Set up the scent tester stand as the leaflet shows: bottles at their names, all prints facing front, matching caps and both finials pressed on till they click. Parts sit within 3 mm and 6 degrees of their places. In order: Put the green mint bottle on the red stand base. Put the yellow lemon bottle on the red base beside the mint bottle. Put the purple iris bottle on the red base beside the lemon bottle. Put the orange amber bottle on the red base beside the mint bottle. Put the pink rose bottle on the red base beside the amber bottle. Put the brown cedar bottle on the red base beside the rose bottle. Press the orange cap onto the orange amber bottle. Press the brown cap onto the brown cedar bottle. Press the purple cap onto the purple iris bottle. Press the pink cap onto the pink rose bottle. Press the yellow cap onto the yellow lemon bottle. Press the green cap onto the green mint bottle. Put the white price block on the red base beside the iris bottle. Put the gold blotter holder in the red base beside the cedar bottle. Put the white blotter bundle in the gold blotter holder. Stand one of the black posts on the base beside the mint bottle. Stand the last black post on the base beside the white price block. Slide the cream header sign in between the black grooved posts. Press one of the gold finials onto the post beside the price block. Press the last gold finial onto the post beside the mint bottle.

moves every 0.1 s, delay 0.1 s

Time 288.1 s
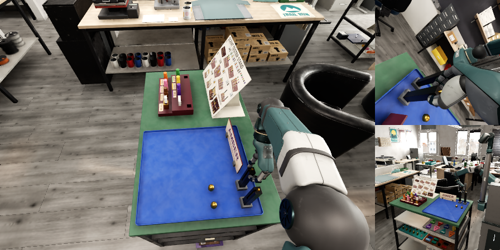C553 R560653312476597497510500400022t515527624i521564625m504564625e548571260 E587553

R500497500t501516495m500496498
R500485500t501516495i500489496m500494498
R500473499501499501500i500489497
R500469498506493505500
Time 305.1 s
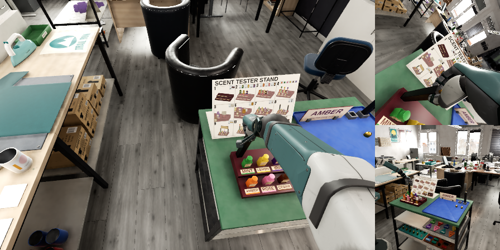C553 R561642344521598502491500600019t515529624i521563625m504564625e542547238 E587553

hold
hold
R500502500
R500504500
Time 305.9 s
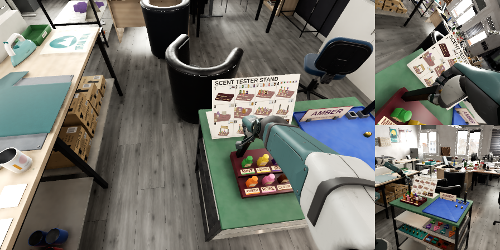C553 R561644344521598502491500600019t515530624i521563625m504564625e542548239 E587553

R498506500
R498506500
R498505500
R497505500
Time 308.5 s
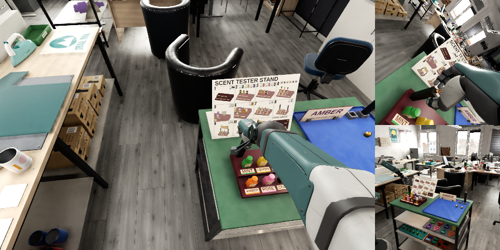C553 R552640333517598503492498600035t515522624i521572625m504572625e539541229 E587553

R472501456499502505500
R472501455499501505500
R471502455499501505500
R472502455499501505500
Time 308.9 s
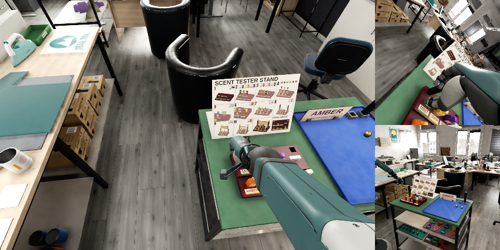C553 R542641317512599502494498600035t515522624i521572625m504572625e536536219 E587553

R472502456498500505500
R475501462498500504500
R480501471499500504500
R487501482
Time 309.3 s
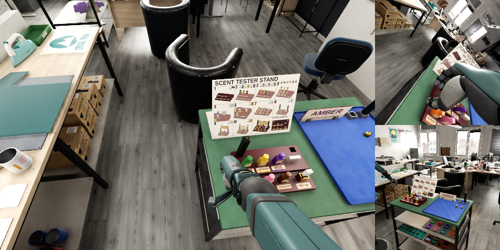C553 R532641300505600501494499600035t515522624i521572625m504572625e533532205 E587553

R493501492499500501500
hold
hold
hold
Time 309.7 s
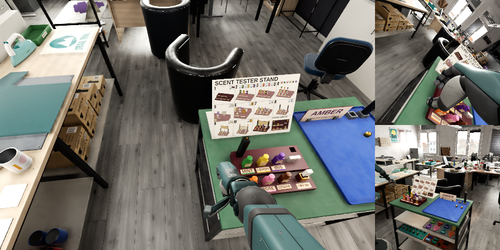C553 R529642297504600501494500600035t515522624i521572625m504572625e533531201 E587553

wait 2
B503500500
B507500500
B512500501
B516500501
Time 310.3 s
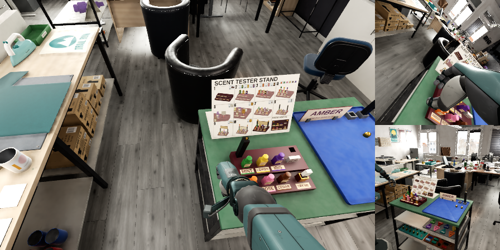C553 R529641297504600500494500600035t515522624i521572625m504572625e533531201 E587553

B521500502
B526500502
B531500502
B535500502
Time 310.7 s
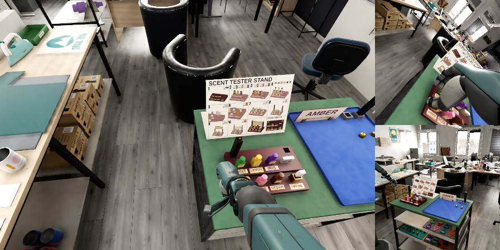C553 R529641297504600500494500600035t515522624i521572625m504572625e533531201 E587553

B539500502
B543500503
B547500503
B551500503
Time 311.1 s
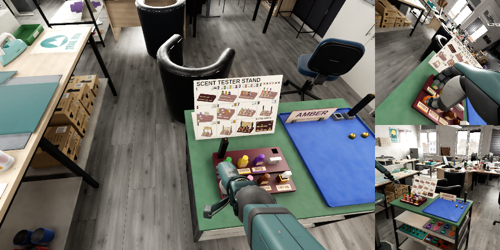C553 R529641297504600501494500600035t515522624i521572625m504572625e533531201 E587553

B554500503
B558500504
B561500504
B565500504
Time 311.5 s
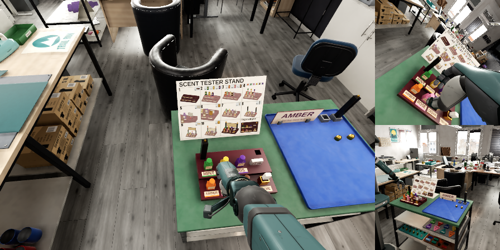C553 R529641297504600501494500600035t515522624i521572625m504572625e536531201 E587553

B567500504
B569500504
B571500504
B573501504
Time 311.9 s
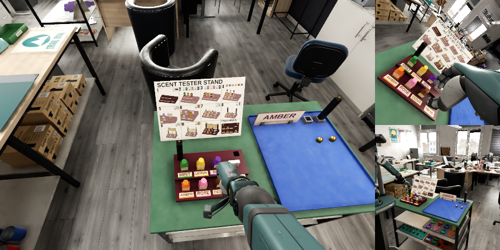C553 R529641297504600500494500600035t515522624i521572625m504572625e537531201 E587553

B575501505
B577500503
B578500502
B578500504
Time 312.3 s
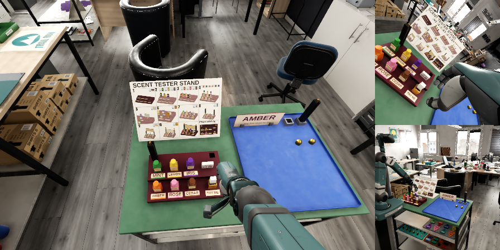C553 R529641297504600500494500600035t515522624i521572625m504572625e533531201 E587553

B579501505
B579501505
B579500504
B578500503
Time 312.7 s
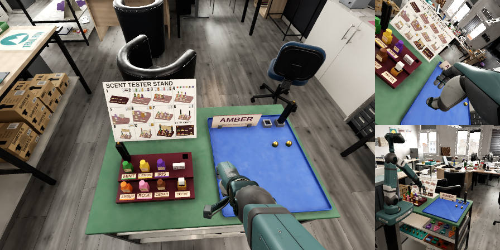C553 R529642297504600501494500600035t515522624i521572625m504572625e533531201 E587553

B577500504
B577500505
B576500504
B575500505
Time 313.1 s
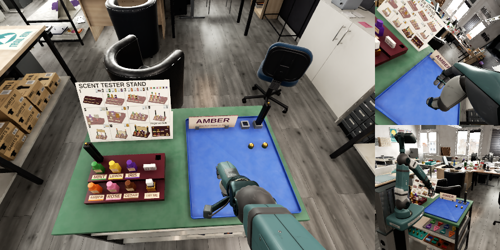C553 R529641297504600500494500600035t515522624i521572625m504572625e537531201 E587553

B572500504
B570500504
B568501504
B566501504
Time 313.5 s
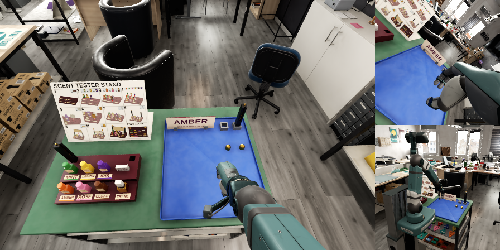C553 R529642297504600500494500600035t515522624i521572625m504572625e533531201 E587553

B562500502
B559500501
B556500503
B552500504
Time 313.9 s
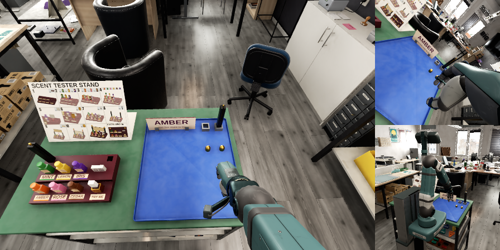C553 R529642297504600500494500600035t515522624i521572625m504572625e533531201 E587553

B548500503
B545500503
B541500502
B537500502
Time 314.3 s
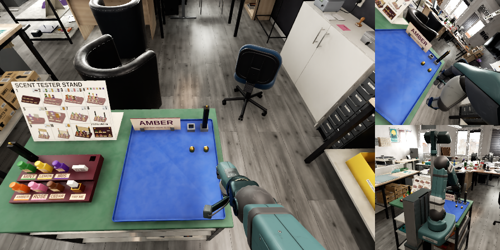C553 R529641297504600500494500600035t515522624i521572625m504572625e535531201 E587553

B532500502
B528500502
B523500501
B518500501
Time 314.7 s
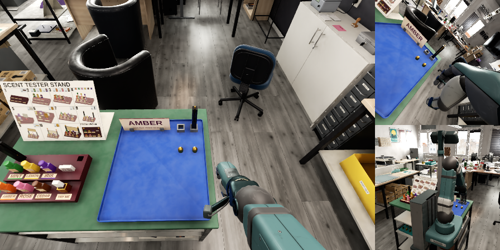C553 R529642297504600500494500600035t515522624i521572625m504572625e533531201 E587553

B513500501
B509500500
hold
B505500505
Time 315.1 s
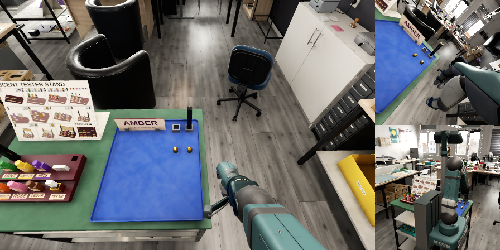C553 R529642297504600500494500600035t515522624i521572625m504572625e533531201 E587553

B510500517
B519501533
B528501547
R500500500 B535502558
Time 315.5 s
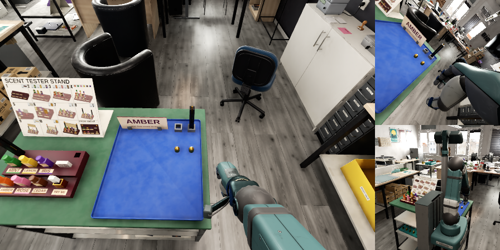C553 R529641297504600501494500600035t515522624i521572625m504572625e535531202 E587553

B540503567
B544503574
R499500500 B546503575
B546503575
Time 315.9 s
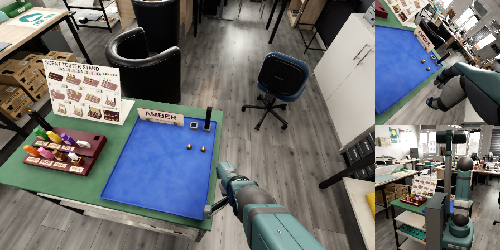C553 R529641297504600501494500600035t515522624i521572625m504572625e533531201 E587553

B544503573
B540503567
B534502557
B527502544
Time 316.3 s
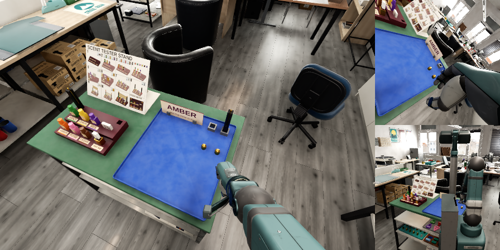C553 R529642297504600500494500600035t515522624i521572625m504572625e533531201 E587553

B519501530
R500499500 B510501516
hold
B501501502
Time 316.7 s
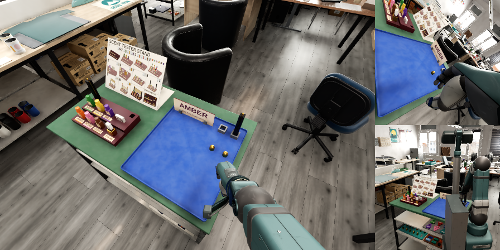C553 R529641297504600500494500600035t515522624i521572625m504572625e533531201 E587553

B501501503
B503501505
B504501507
R500500500 B505501509
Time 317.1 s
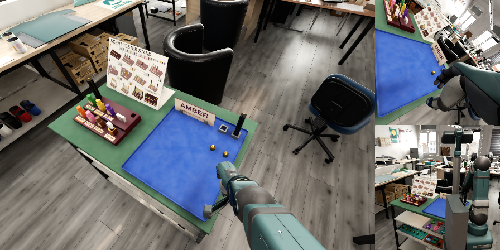C553 R529641297504600500494500600035t515522624i521572625m504572625e533531201 E587553

B505501509
B506501510
B507501511
B508501513
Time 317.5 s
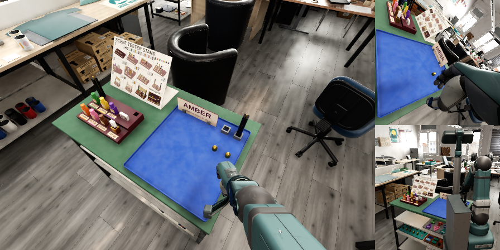C553 R529641297504600501494500600035t515522624i521572625m504572625e533531201 E587553

B509501513
B509501514
B509501515
B510501516
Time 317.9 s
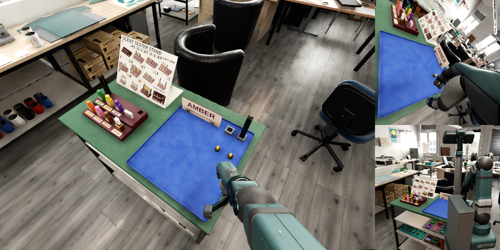C553 R529641297504600500494500600035t515522624i521572625m504572625e533531201 E587553

B511501516
B511501517
B511501517
B511501517
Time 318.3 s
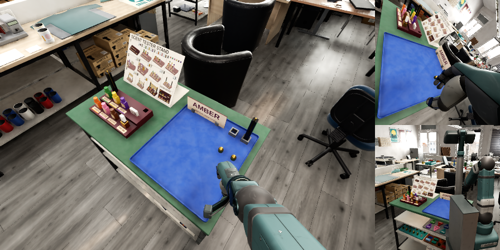C553 R529641297504600500494500600035t515522624i521572625m504572625e533531201 E587553

B511501517
B510501518
B510501518
B511501517
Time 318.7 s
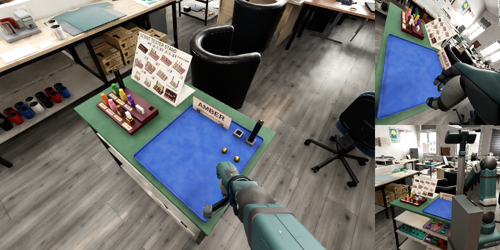C553 R529641297504600500494500600035t515522624i521572625m504572625e533531201 E587553

B511501517
B510501515
B509501515
B508501515
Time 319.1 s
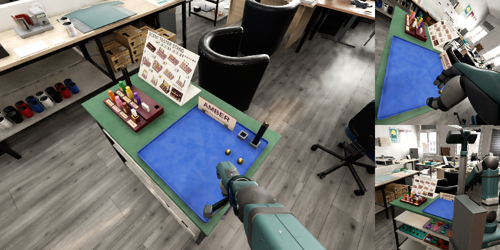C553 R529641297504600500494500600035t515522624i521572625m504572625e533531201 E587553

B508501514
B508501513
B507501511
B506501510
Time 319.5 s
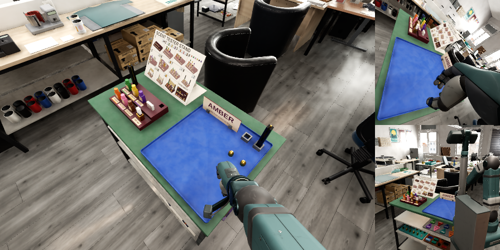C553 R529641297504600500494500600035t515522624i521572625m504572625e533531201 E587553

B505501509
B504501508
B503501507
B502501506
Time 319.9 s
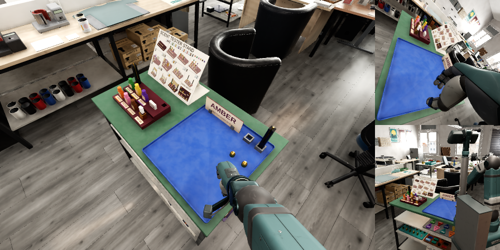C553 R529641297504600500494500600035t515522624i521572625m504572625e533531201 E587553

hold
hold
hold
B500500500
hold
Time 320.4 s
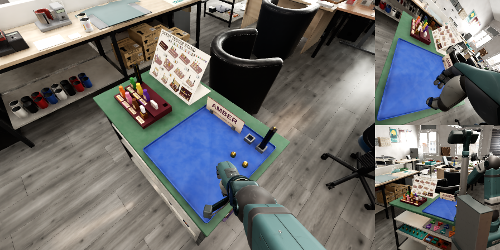C553 R529641297504600500494500600035t515522624i521572625m504572625e533531201 E587553

hold
hold
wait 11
B500500498
B500500495
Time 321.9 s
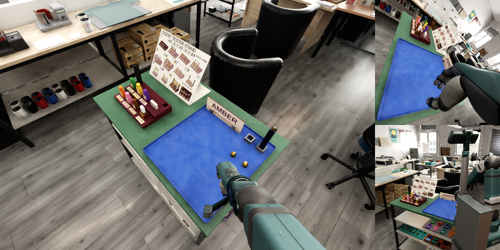C553 R529641297504600500494500600035t515522624i521572625m504572625e533531201 E587553

B500500490
B500500488
B500500489
hold
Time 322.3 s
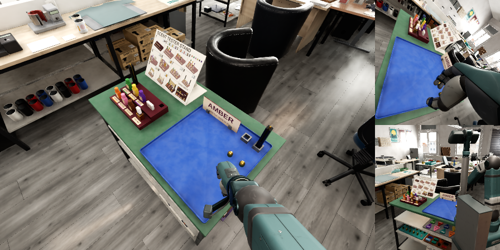C553 R529641297504600500494500600035t515522624i521572625m504572625e533531201 E587553

hold
hold
B500500500
hold
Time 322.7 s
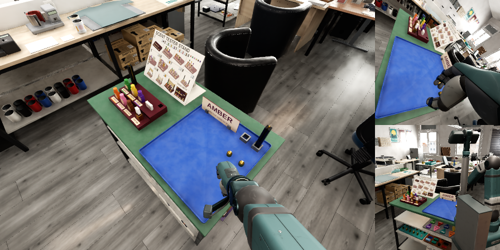C553 R529641297504600501494500600035t515522624i521572625m504572625e533531201 E587553

hold
hold
hold
hold
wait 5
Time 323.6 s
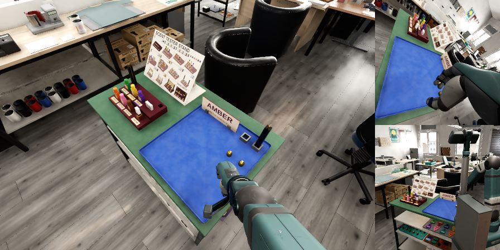C553 R529641297504600500494500600035t515522624i521572625m504572625e533531201 E587553

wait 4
B499500499
B492500491
B478500477
B463501462
R498500499 B451502451
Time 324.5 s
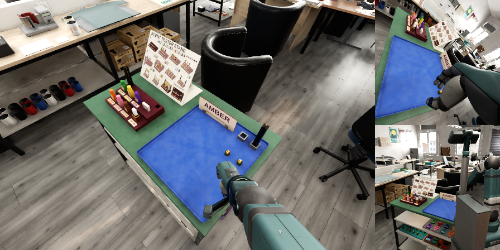C553 R529641297504600500494500600035t515522624i521572625m504572625e530532201 E587553

B443502442
B440503439
B442503439
B449502445
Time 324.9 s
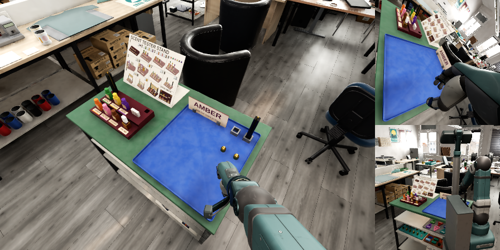C553 R529641297504600501494500600035t515522624i521572625m504572625e533531201 E587553

B461501458
B476500472
hold
R501500500
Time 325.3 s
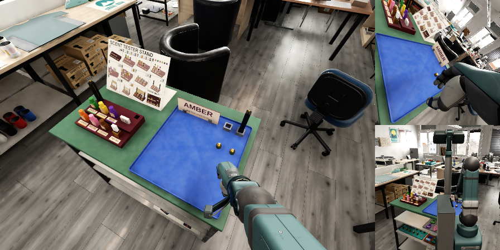C553 R530641297504600501495500600035t515522624i521572625m504572625e534531201 E587553

hold
hold
hold
hold
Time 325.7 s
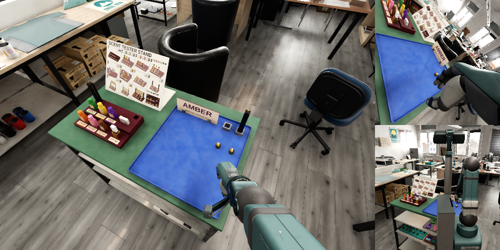C553 R529641297504600500494500600035t515522624i521572625m504572625e533531201 E587553

hold
hold
hold
B502500500
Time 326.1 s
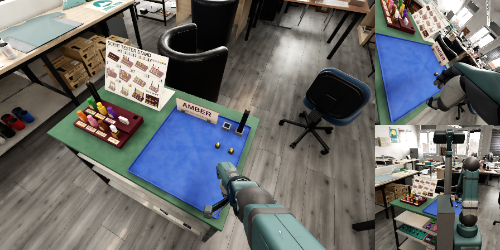C553 R529641297504600500494500600035t515522624i521572625m504572625e533531201 E587553

B512500500
B528500501
B542500500
B550500500
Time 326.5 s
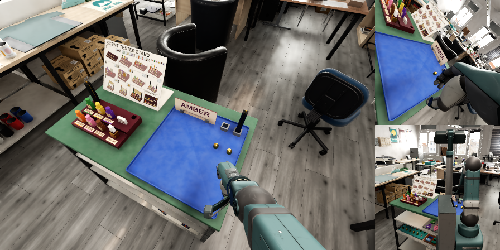C553 R530641297504600501494500600035t515522624i521572625m504572625e534531201 E587553

B550500500
B543500500
B529500500
B513500501
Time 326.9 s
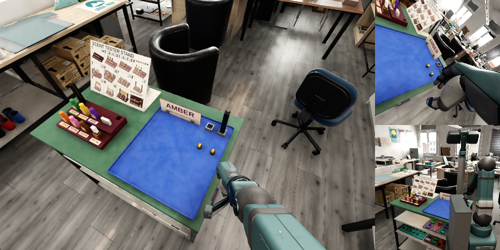C553 R529642297504600500494500600035t515522624i521572625m504572625e533531201 E587553

B505500507
B507500516
B514500526
B521501535
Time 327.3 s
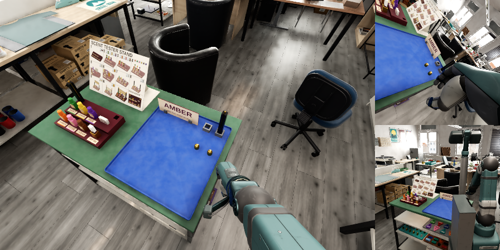C553 R530641297504600501494500600035t515522624i521572625m504572625e534531201 E587553

R500500500 B526501545
B531501553
B535502559
B539502567
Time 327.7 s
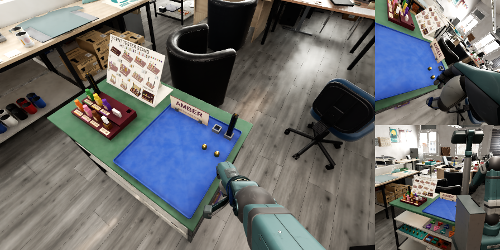C553 R529641297504600501494500600035t515522624i521572625m504572625e535531202 E587553

R500500500 B543503573
R499500500 B546503577
B548504581
R500500500500500500500 B549504584
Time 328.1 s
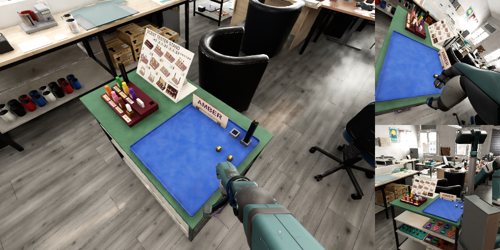C553 R529641297504600501494500600035t515522624i521572625m504572625e533531201 E587553

B549504584
B550504583
B550504583
B548504580
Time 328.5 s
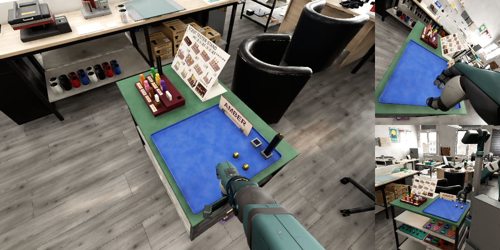C553 R529641297504600501494500600035t515522624i521572625m504572625e535531202 E587553

B545504577
B543503572
B539503565
B535502559
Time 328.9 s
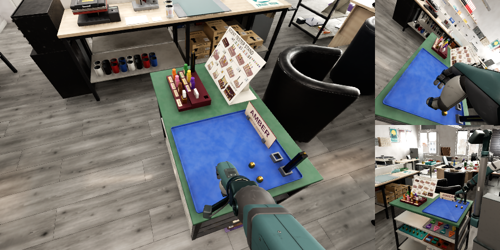C553 R529641297504600500494500600035t515522624i521572625m504572625e533531201 E587553

B531502552
B527502544
B521501534
R500500500 B515501524
